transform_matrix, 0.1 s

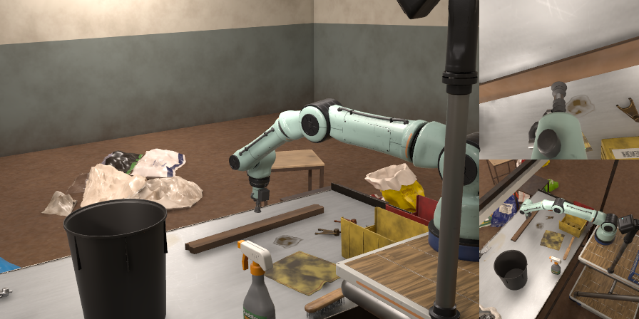R 1024 5 70, 12 1 -99, 0 -100 -1, 40. Camera -482 955 753, 83 -49 -27, -52 -86 -4
matrix: 0.993 0.004 0.116 1.024 0.003 -1.000 0.012 0.005 0.116 -0.012 -0.993 0.070; gripper: 0.040

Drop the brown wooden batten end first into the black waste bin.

matrix: 0.993 0.004 0.122 1.031 0.002 -1.000 0.013 0.001 0.122 -0.012 -0.992 0.058
